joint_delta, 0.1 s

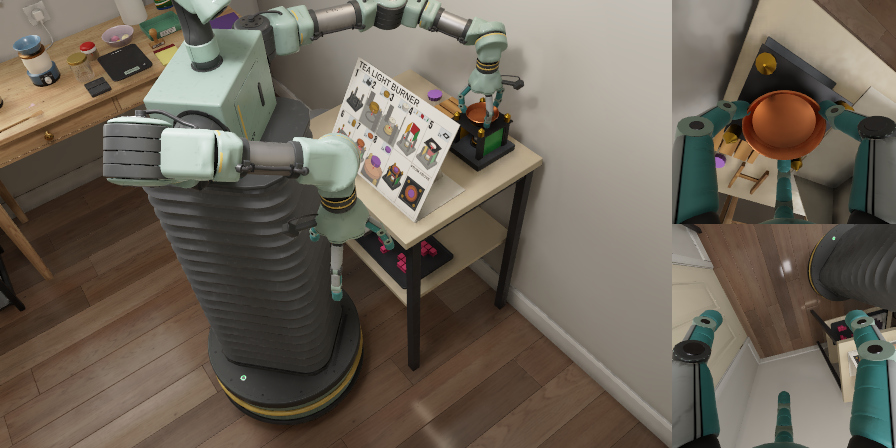R joints -17 137 15 116 -72 77 99, 390 -346 391, 0 0 -100, 0 100 0, 142, tips 0 -82 147, 71 41 147, -71 41 147. L joints 86 41 -106 53 -106 88 -88, 606 415 136, -1 0 -100, 31 -95 0, 84, tips 0 51 147, 43 -25 146, -43 -25 146. Torso joints 449. Base. Camera 599 -975 1235, -22 63 -75, 97 22 -10

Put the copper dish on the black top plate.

R501500500500500500500500 L493499502497501493502485t500487499i482510497m518510497 B500500500
